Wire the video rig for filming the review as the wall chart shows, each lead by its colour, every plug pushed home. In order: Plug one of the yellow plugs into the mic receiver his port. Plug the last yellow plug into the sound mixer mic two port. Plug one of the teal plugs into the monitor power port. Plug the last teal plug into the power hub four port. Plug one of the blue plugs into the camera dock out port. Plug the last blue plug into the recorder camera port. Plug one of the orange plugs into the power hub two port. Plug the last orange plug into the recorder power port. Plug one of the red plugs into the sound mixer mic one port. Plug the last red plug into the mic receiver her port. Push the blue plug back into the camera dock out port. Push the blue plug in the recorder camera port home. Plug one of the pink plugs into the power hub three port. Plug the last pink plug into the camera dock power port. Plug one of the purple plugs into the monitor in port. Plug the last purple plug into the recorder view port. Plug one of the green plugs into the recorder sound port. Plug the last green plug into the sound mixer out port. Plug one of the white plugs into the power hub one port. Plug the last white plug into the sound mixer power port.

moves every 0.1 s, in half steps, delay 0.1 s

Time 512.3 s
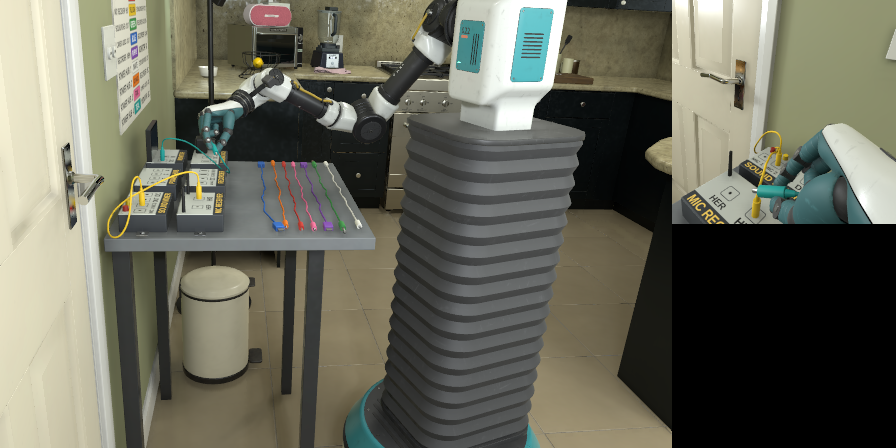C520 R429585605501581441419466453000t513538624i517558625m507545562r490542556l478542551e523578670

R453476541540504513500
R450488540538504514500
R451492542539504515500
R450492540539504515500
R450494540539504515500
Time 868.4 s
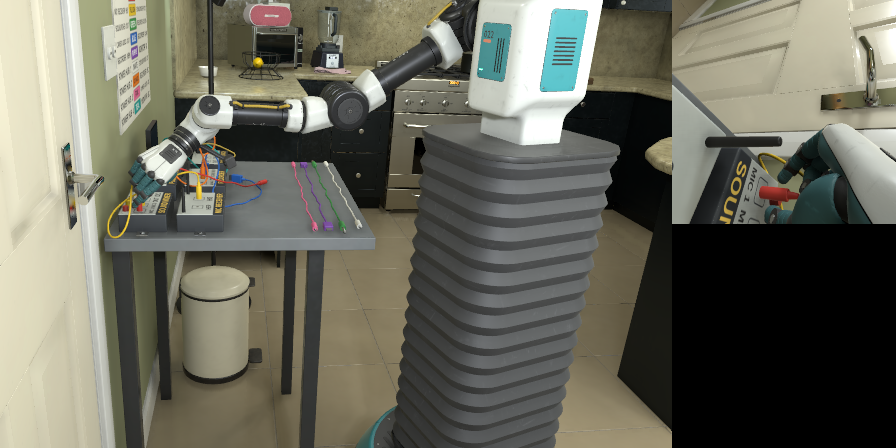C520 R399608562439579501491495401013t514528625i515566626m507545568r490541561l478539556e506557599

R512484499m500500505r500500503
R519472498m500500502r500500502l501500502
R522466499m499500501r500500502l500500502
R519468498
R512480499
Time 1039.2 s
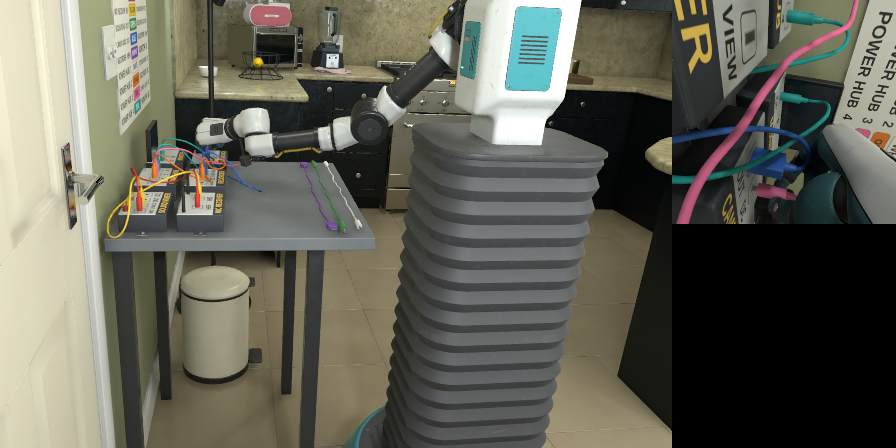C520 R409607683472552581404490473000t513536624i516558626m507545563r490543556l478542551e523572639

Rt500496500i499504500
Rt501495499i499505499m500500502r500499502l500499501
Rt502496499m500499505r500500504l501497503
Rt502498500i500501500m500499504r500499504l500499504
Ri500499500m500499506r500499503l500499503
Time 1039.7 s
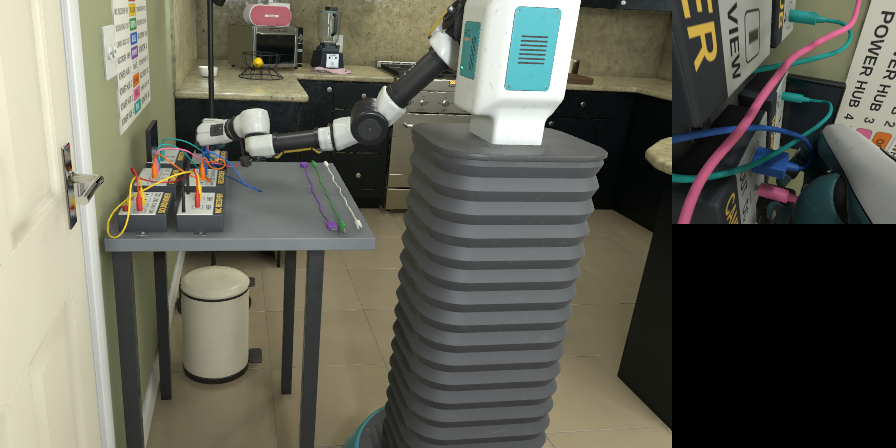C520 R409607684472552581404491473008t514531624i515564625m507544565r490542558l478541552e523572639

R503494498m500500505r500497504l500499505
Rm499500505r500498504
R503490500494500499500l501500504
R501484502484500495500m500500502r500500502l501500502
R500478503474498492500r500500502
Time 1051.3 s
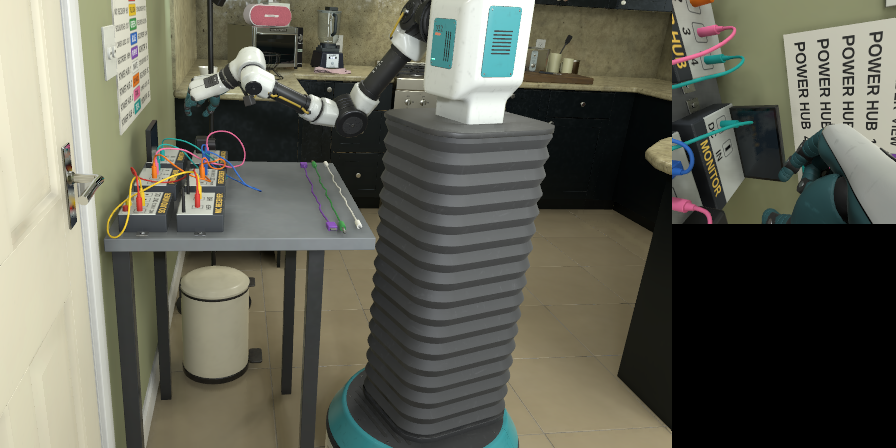C520 R405582681465573558411494454017t515524624i515570625m507543574r490541566l479539560e510578686

R583516530504510499500
R594520534507512500500
R602522536507514500500
R603522537507514500500
R603522537507514500500
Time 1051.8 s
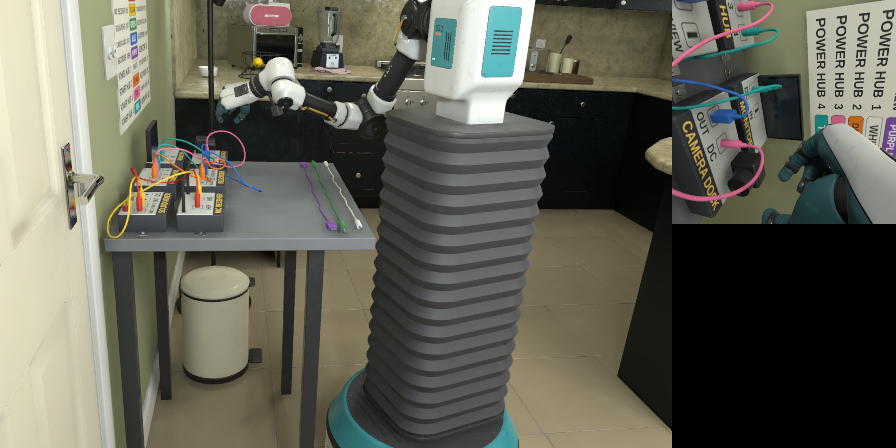C520 R427587689470571564408496462017t515524624i515570625m507543574r490541566l479539560e526581701

R605524539509514498500
R605524536509514498500
R605524536509514498500
R603522537507514500500
R603524537507514500500
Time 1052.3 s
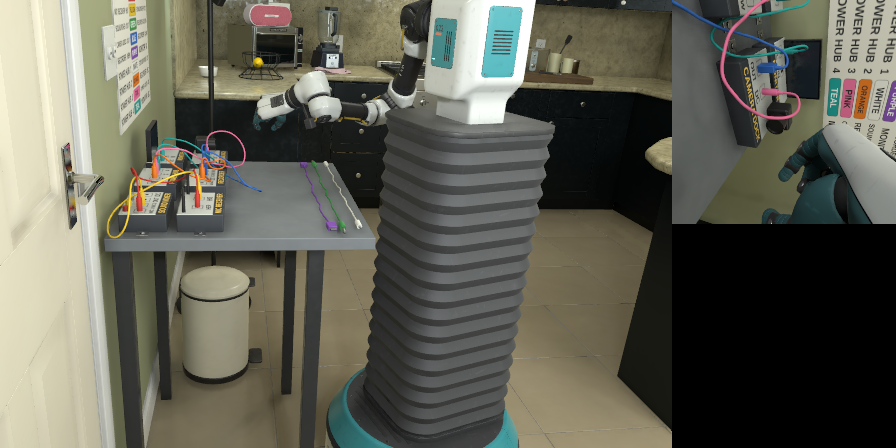C520 R453593699478566572404498472017t515524624i515570625m507543574r490541566l479539560e546576717

R601526537509514498500
R593538533508514497500
R582552528506512498500
R556566518504508499500
R533574510504506499500
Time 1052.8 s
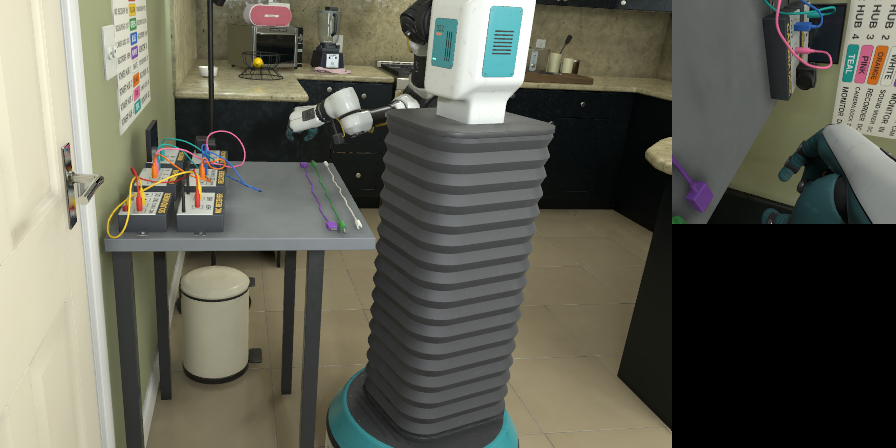C520 R476603708486562577402499482017t515524624i515570625m507543574r490541566l479539560e566568726

R511566502
R502552499
R498528497
hold
hold
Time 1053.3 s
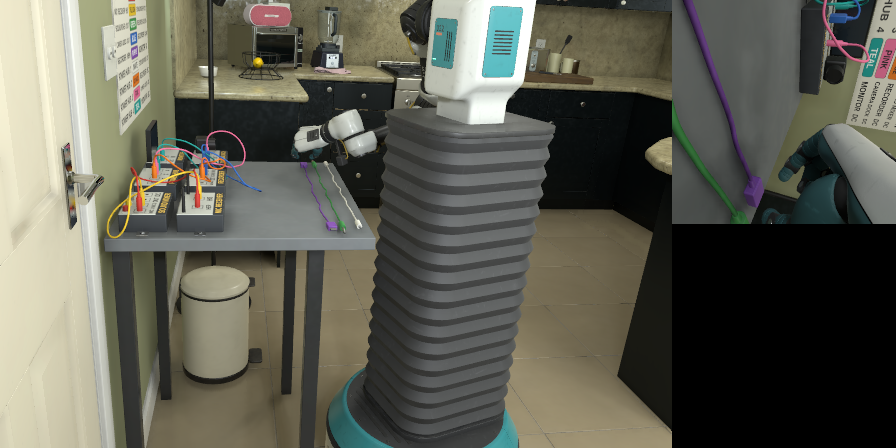C520 R478616709488561578401500484017t515524624i515570625m507543574r490541566l479539560e575574717

hold
R500498497
hold
R498498497
R496498495
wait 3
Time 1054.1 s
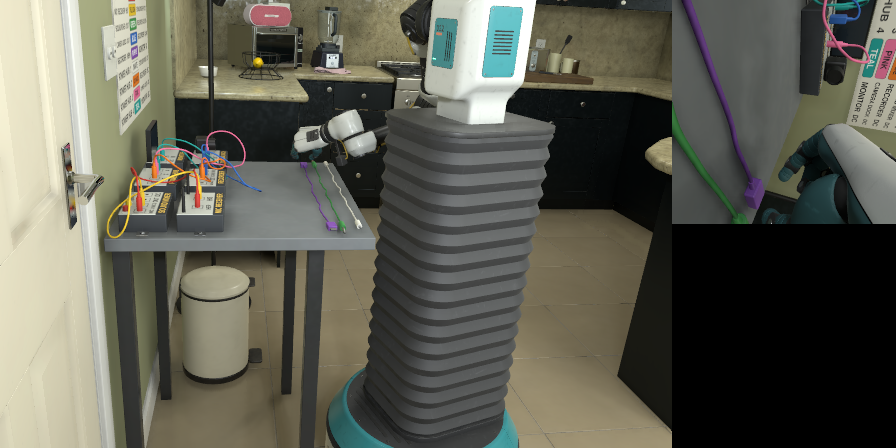C520 R478616709487561578401500484017t515524624i515570625m507543574r490541566l479539560e575574716

R498508504
R496518508
R494522509
R495518504
R494514499
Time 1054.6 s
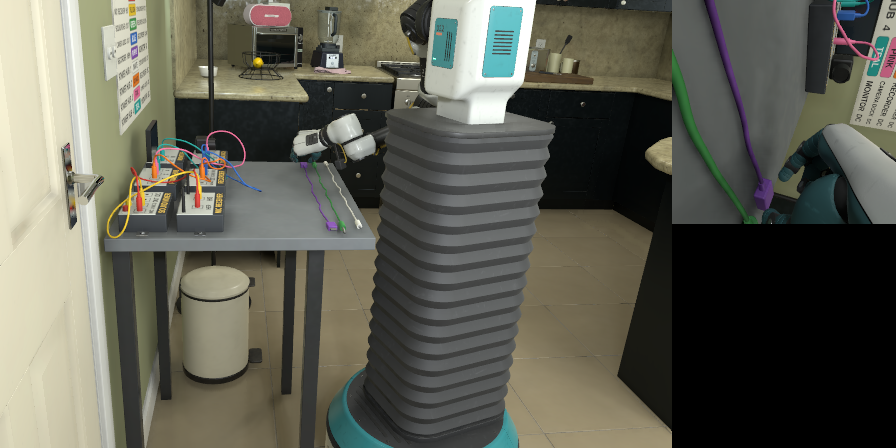C520 R478619711488561578401500484017t515524624i515570625m507543574r490541566l479539560e575574717

R495510496
R495508496
R495506496
R498504497
hold
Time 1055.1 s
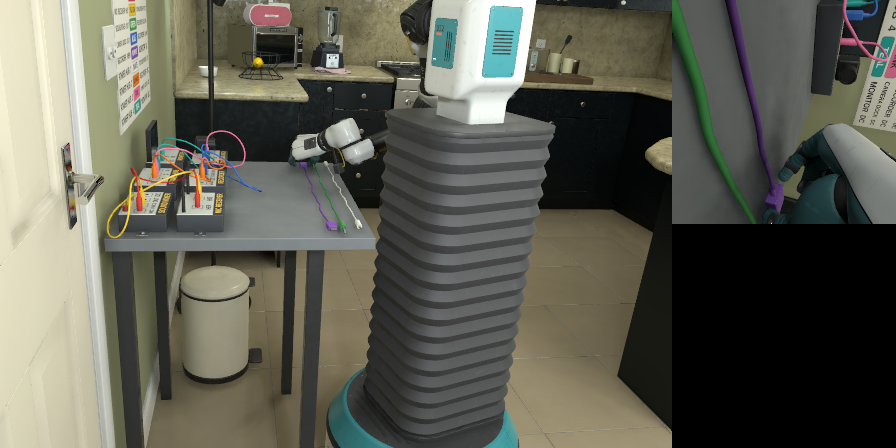C520 R477622711487561578401500484017t514524624i515570625m507543574r490541566l479539560e574575715

hold
Rt501504500i500495500
hold
Rt501505500i501494500
Rt501504500i501494500
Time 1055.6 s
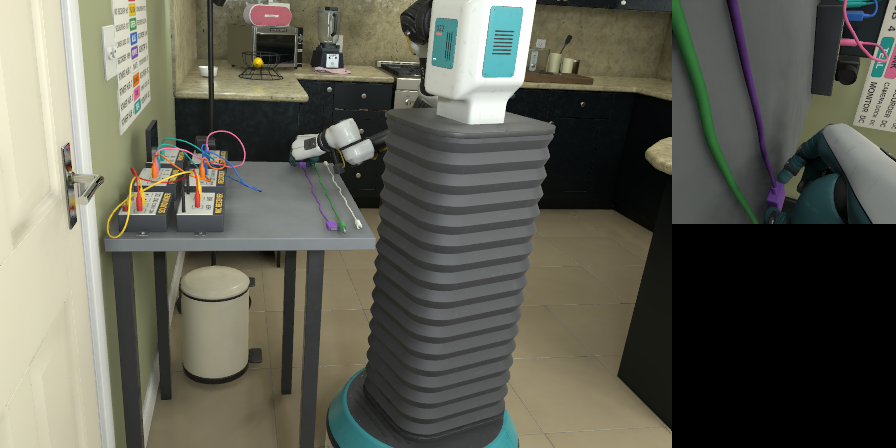C520 R477622711487561578401500484013t514527624i515567626m507543574r490541566l479539560e574575715

Rt501504500i501493500
Rt501504500i501493499
Rt500504500i501492499
Rt501509497i502488496m500500499r500500499l500500499
Rt503521492i504477491m500500497r500500497l500500497
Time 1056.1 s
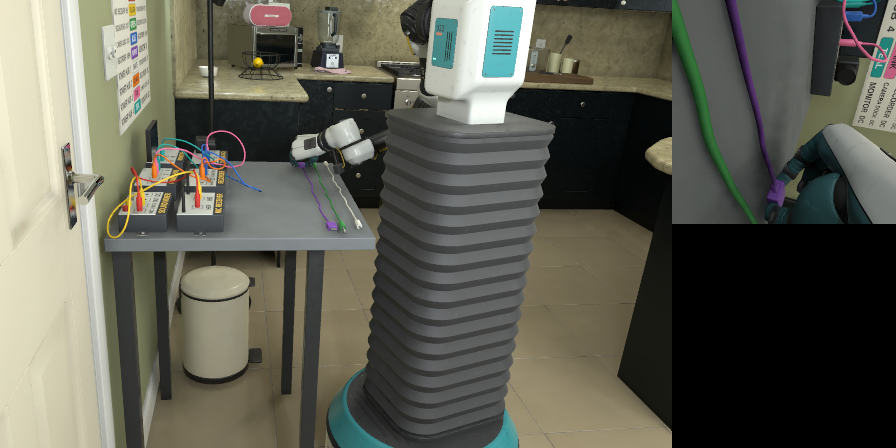C520 R476622711487561578401500484008t514530625i515563626m507543574r490541566l479539560e574575715

Rt504531486i506467484l501500497
Rm500500497r500500497
Rm500500497r500500497l501501498
R502500499499502498500m500500497l501500498
Ri506467484m500500497r500500497l500500498
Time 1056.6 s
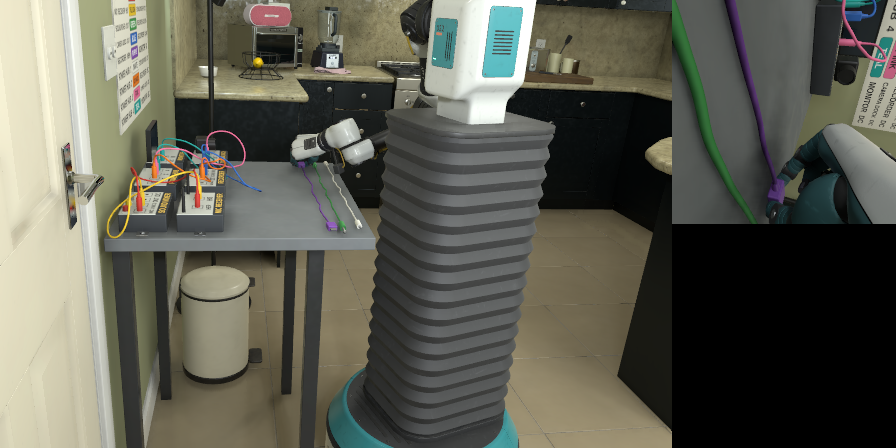C520 R476622711487561578401499484005t515532624i516562626m507544570r490541561l479540556e574575715

R499496498m500500497l500500498
R499492498m500500497r500501497l500500498
R499486498t504528488i506469485m500500497l500501498
R500482497t502520493i504477491m500500497r500501497l500501498
R500480497t502513496i503484494m500500497
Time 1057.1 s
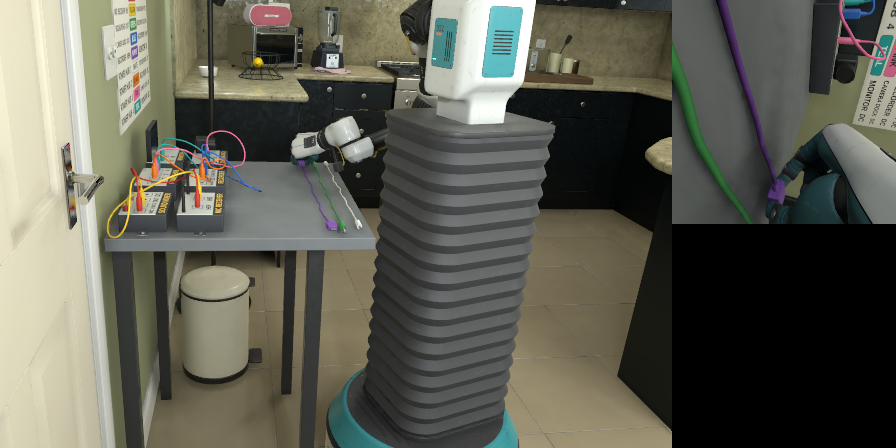C520 R477621711488562578401500485006t515532624i515561626m507544565r490541558l479540552e574575716

Rm500501498r499501498l500501499
Ri503484495
Rr499502499l500501499
hold
R498496497
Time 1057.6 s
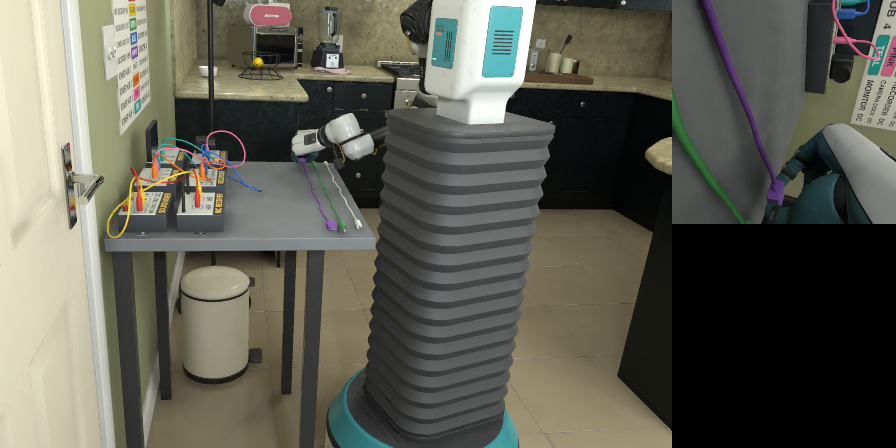C520 R477619711488562578401500485007t515531624i516561626m507545563r490543555l478542551e573574717

R491480494
R480458490
R465440484497500500500
R454432475492500499500
R441434465486500498500
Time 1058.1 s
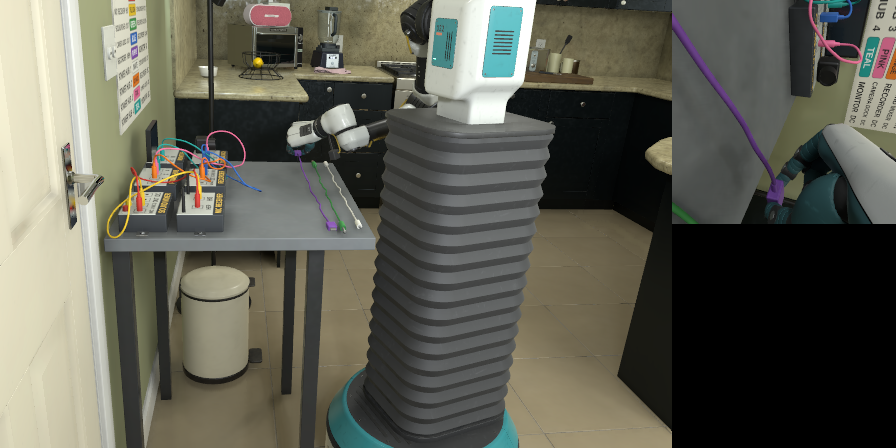C520 R472611709488563577401500485007t515531624i516561626m507545562r489543555l478542550e569574719

R431438455479500496500
R426442448476500495500
R422444444474500495500
R421448442471500495500
R419450439468500494500
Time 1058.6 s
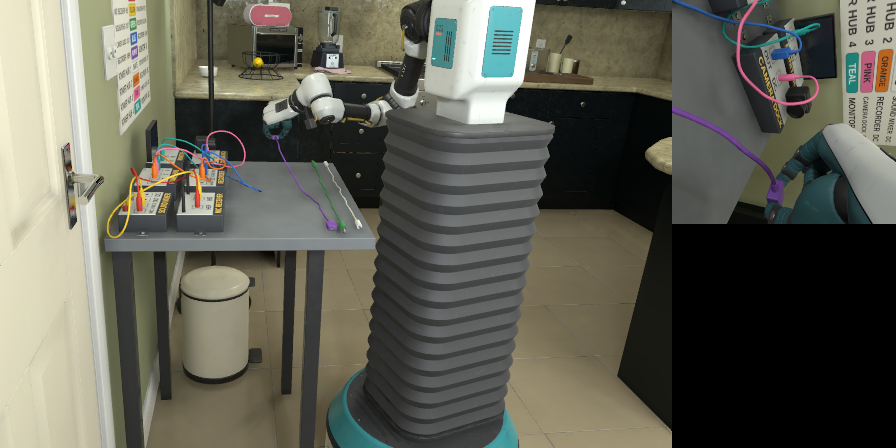C520 R455597698491577563401500485007t515531624i516561626m507545562r489543555l478542550e548577717

R424454440465502497500
R430458437464502495500t502517495i502481493
R441464442464500495500t502518495
R448466441461500495500t502516495i502483494
R457474447462500496500t502519494i503480493
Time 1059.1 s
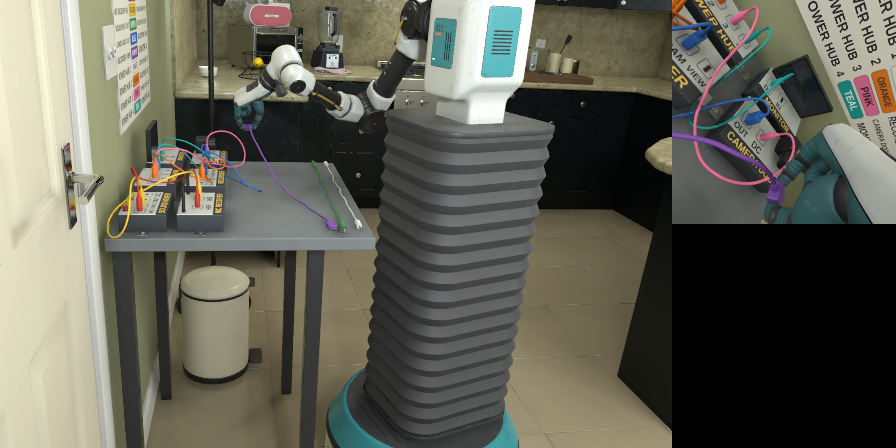C520 R437588682495593538401501485007t515531624i515561626m507545562r489543555l478542550e526578706

R461478449462502496500t503523492i504477491
R467482453462500496500t503526490i505474489
R468482454464500495500t504529488i506471486
R470486457464500495500t504531486i506469484
R470490460464502495500t504529488i506470486
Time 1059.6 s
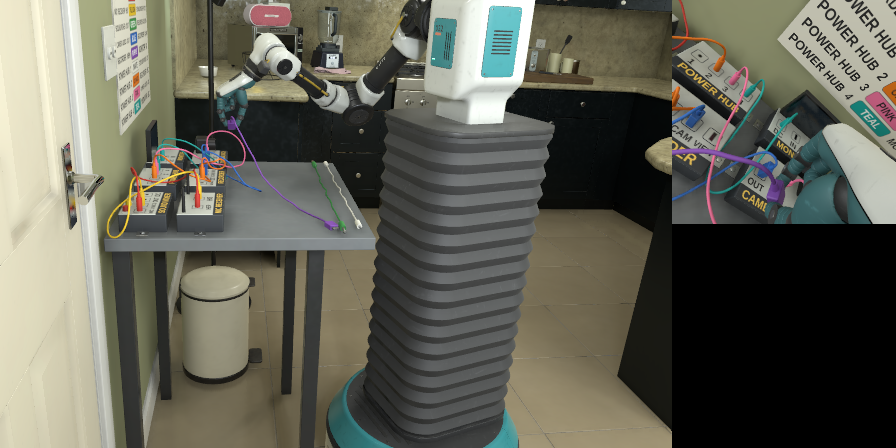C520 R428584669500600506401501486007t515531624i515561626m507545562r489543555l478542550e515573705

R473492465464502495500
R475494467465500497500
R479498468466500495500t503530487
R479500468466500495500t503531486i506469485
R478500471466502495500
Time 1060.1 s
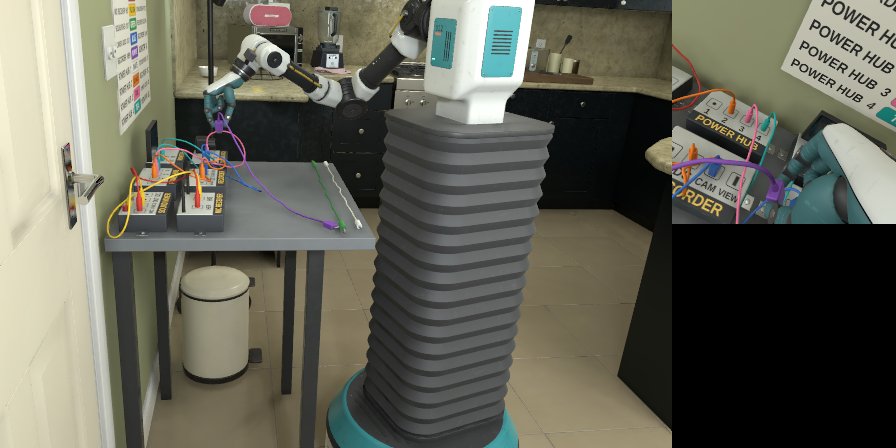C520 R422584660505597477401502486006t515531624i515561626m507545562r489543555l478542550e511569707

R478500471465502497500t503525490i505474488
R479502473466502495500t503524491i505474489
R481506472466500495500t503522492i504477491
R484520475470500497500
R486536478476500498500t501514496i502485495
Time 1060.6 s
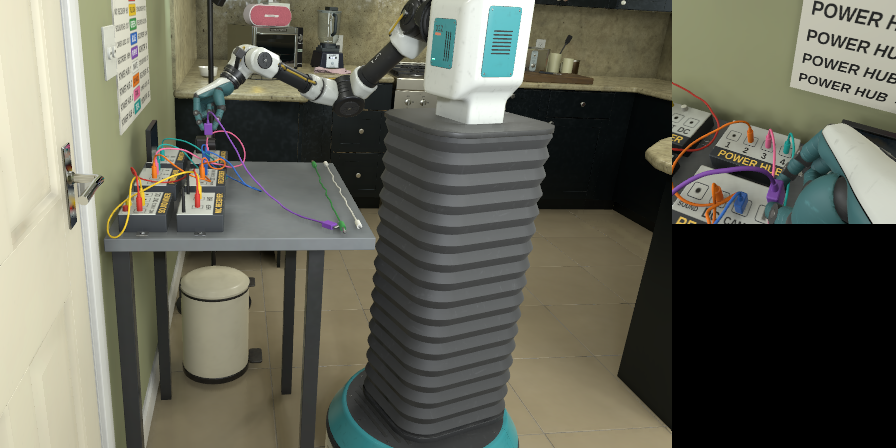C520 R416585652509586450401502486007t515531624i517561626m507545563r489543555l478542550e509567707

R491548484482502499500t502515496i500483494
R496548491487502500500t503514496i500484494
R499546496i502485495
R500540500497500500500
R501536502
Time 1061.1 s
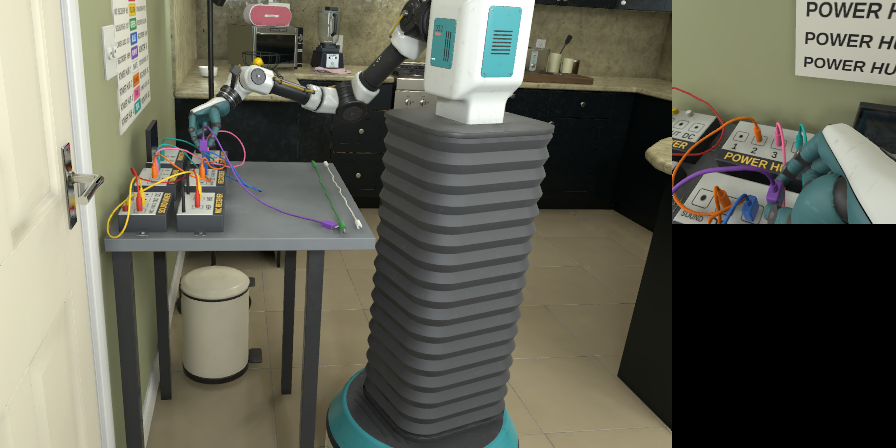C520 R414596649509580440401501487008t516531624i516561626m507545563r489543555l478542550e511571704

R502532503
R503522500
hold
R502498499
hold
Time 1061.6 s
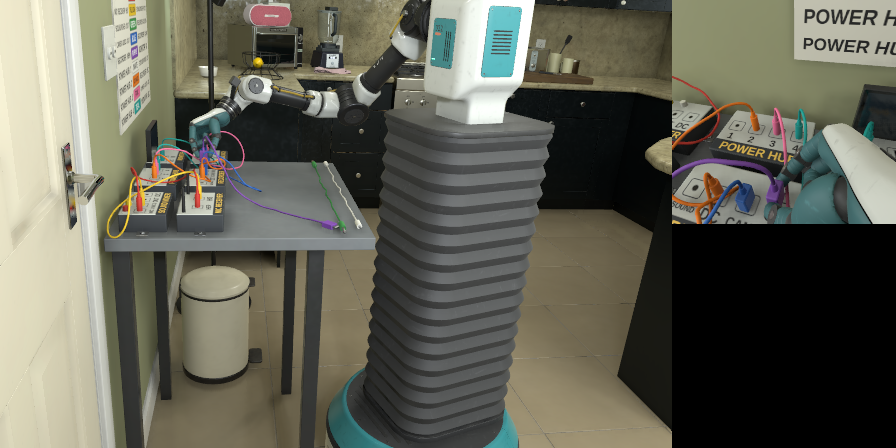C520 R414602650509579440401502487008t516531624i516561626m507545563r489543555l478542550e512573702

hold
hold
hold
R504494499
hold
hold
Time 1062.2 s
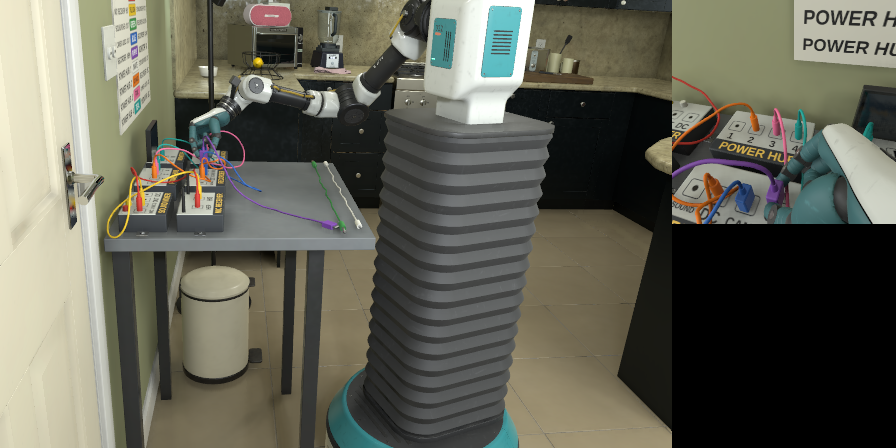C520 R414602650509579440401502487008t516531624i516561626m507545563r489543555l478542550e512573702

Rt501515495i503483494
hold
hold
hold
hold
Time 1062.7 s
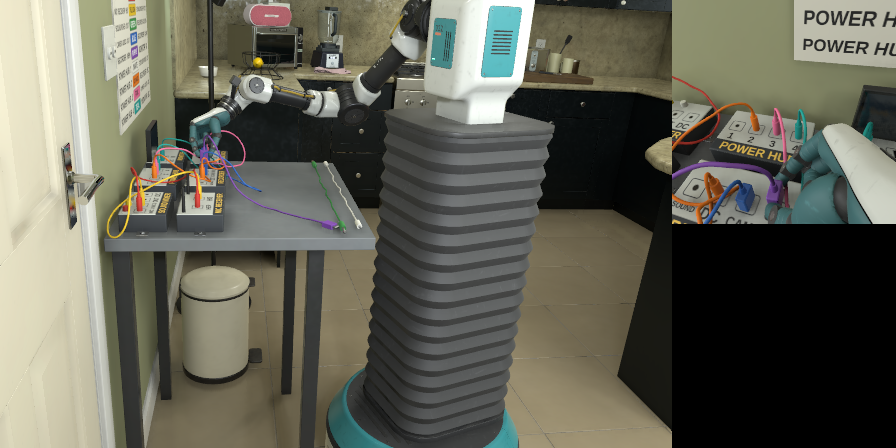C520 R414602650509579440401502487007t515531624i517561626m507545563r489543555l478542550e512572703

R503500500
R502504499499502498500
R503508498499504498500
R503506498499504498500
R503506498499504498500
R502506499499504498500
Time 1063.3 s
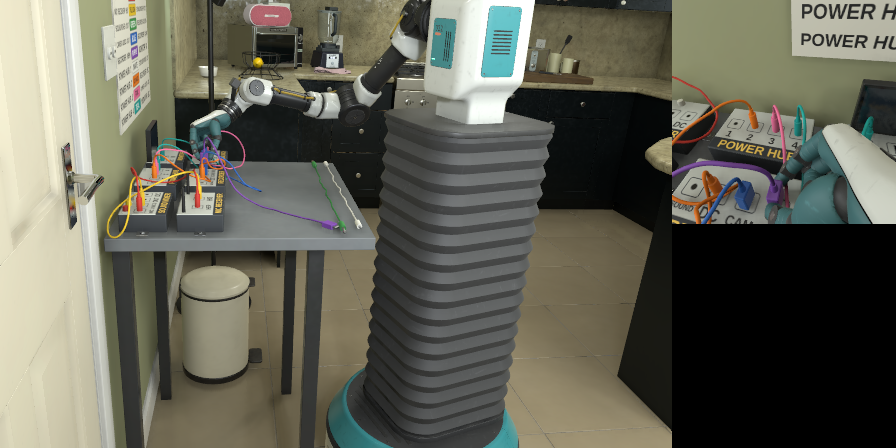C520 R414604650509579439401503488007t515531624i517561626m507545563r489543555l478542550e513573702

R502506499499504498500
R503506500
R504506499
R503508498
R503506498
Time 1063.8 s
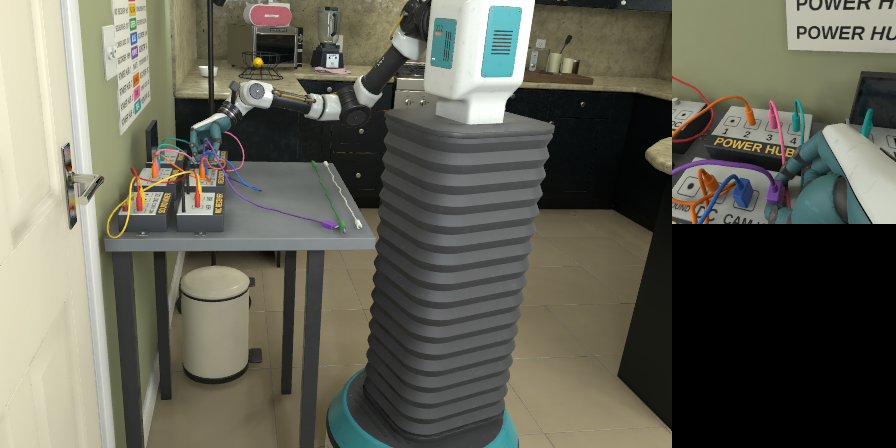C520 R414606650509578438400504491007t515531624i517561626m507545563r489543555l478542550e513574701

R504506499
Rt502519494i502480492
Rt502522493i502477491
Rt503525491i503474489
Rt503528489i504471487
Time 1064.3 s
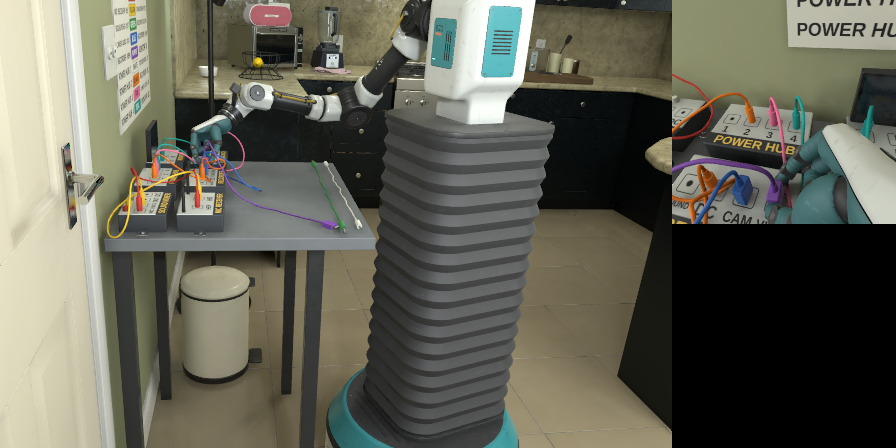C520 R414607650508578438400503491007t515531624i517561626m507545563r489543555l478542550e514574701

Rt503530488i506469485
Rt504532487i507467484
hold
R502500499
hold
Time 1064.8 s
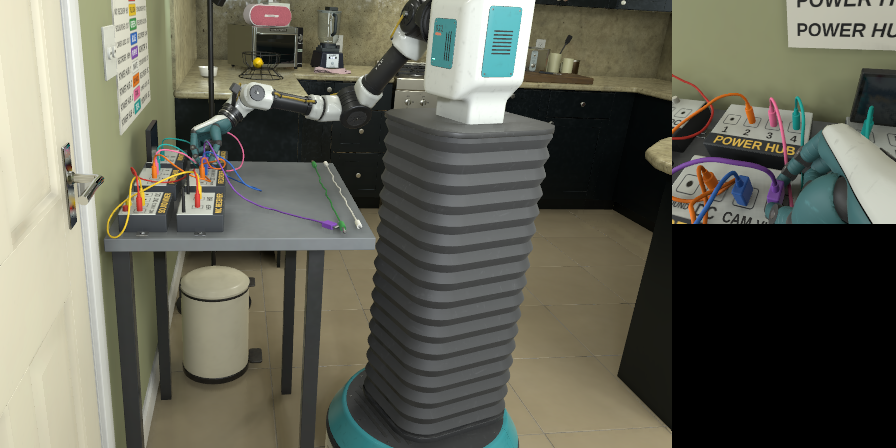C520 R414607650508578438400503491007t515531624i515561626m507545563r489543555l478542550e514574701

R503500498
R505502496
R506506498
R507510500
R508514501
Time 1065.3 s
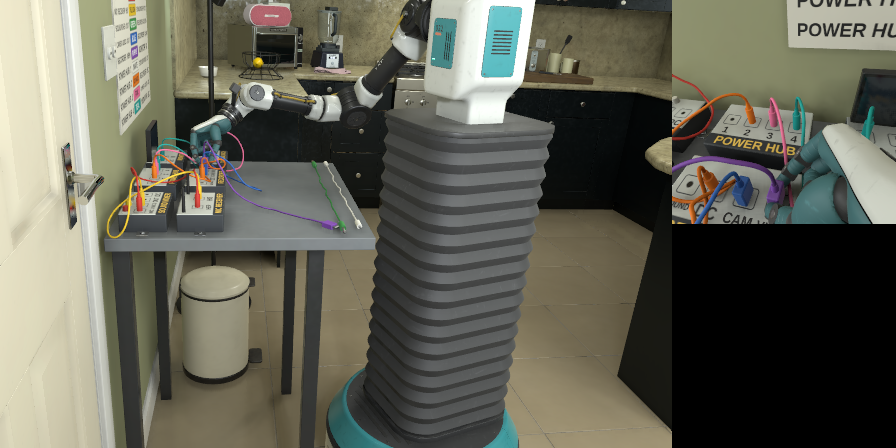C520 R414607650508578438400503491007t515531624i515561626m507545563r489543555l478542550e514574701

R508518501
R507520500
R507524500
R508528501
R508528501
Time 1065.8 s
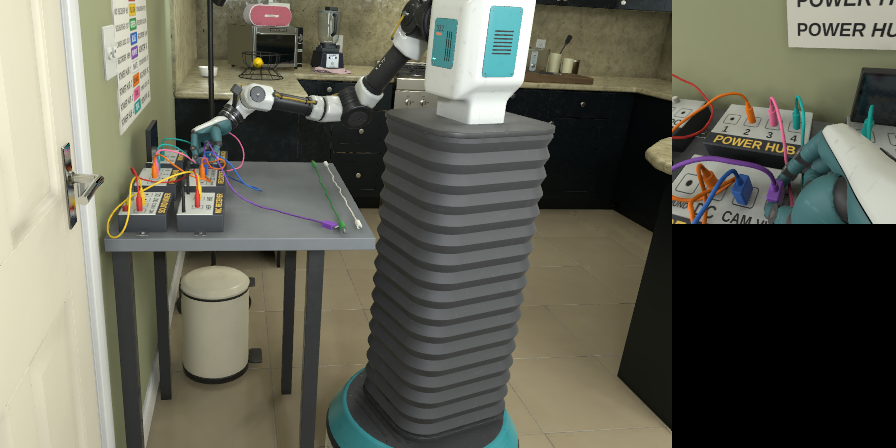C520 R414608650507578438400502491006t515531624i515561626m507545563r489543555l478542550e514575701

hold
hold
hold
R506520498
R502510496
R501504494
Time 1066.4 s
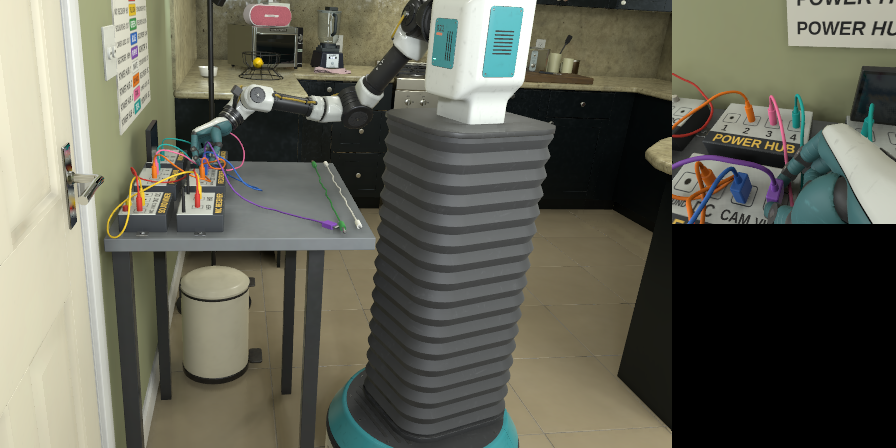C520 R414608650507578438400502490006t516531624i515561626m507545563r489543555l478542550e514575701

R502504496500502497500
hold
hold
hold
Rt504537483i508463480
Rt504538482i508462479
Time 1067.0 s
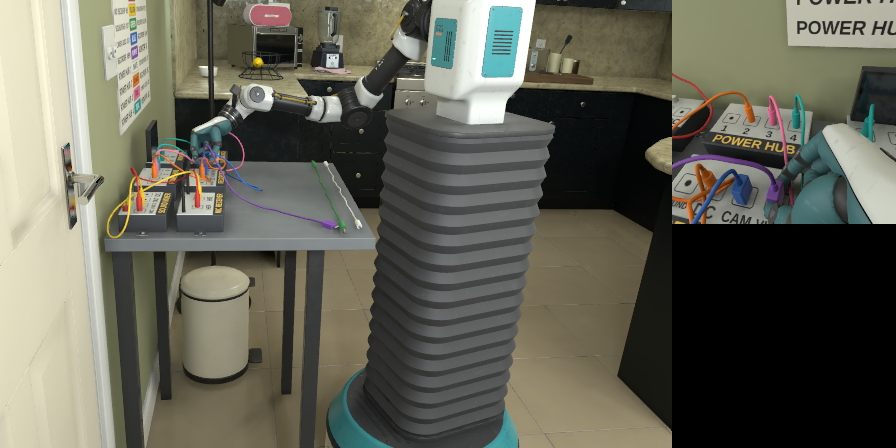C520 R414608650508578438400502491006t516531624i515561626m507545563r489543555l478542550e514575700

Rt504538481i508461478
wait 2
R503508498
R503512498
R503514498
R503516498
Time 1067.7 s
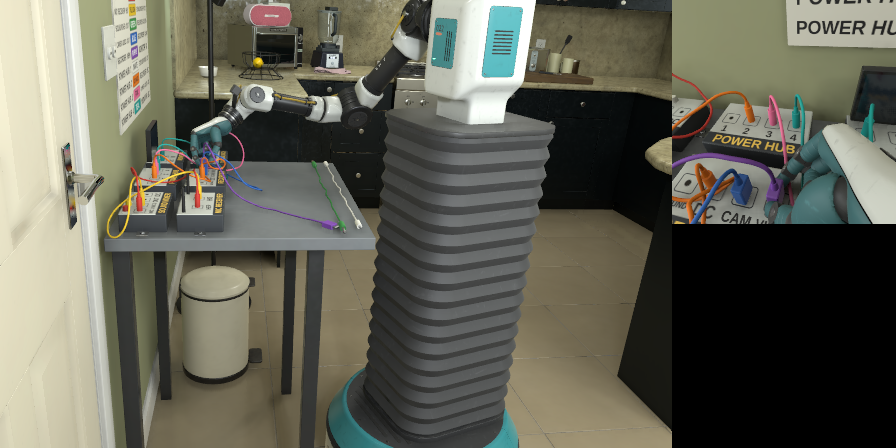C520 R414608650507578438400502491006t516532624i516561626m507545563r489543555l478542550e514575700

R503516498
hold
hold
R504518499
R506520498
R507522500
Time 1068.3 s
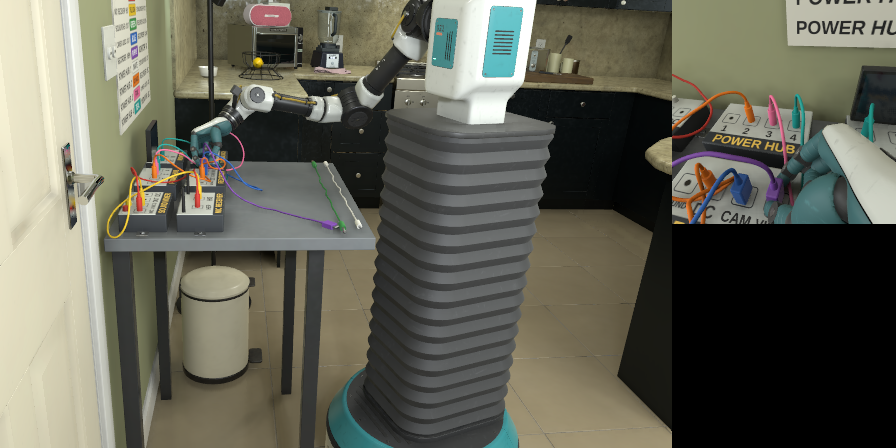C520 R414608650507578438400502491006t517532624i516561626m507545563r489543555l478542550e514575700

R507522500
R506522498
R506516498
hold
hold
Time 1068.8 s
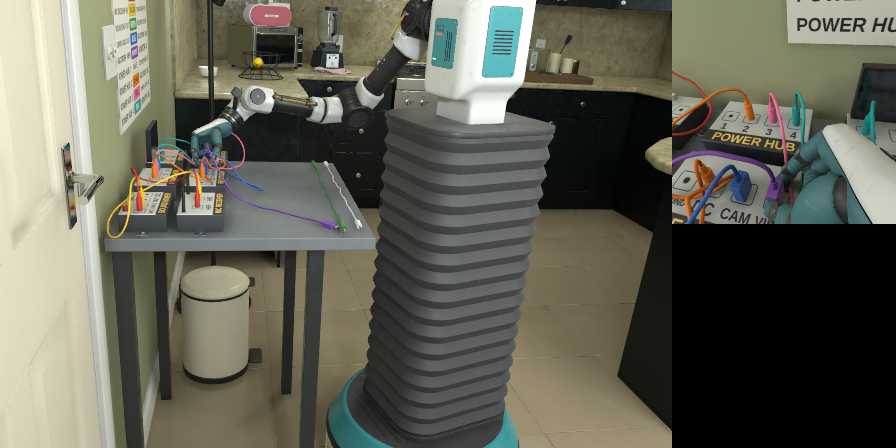C520 R415609650507578438400502491006t516533624i516561626m507545563r489543555l478542550e514575700

R504512499
R504508499
R504504499
R502500499
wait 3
Rt504534484i507463481m500500501r500499501l500500501
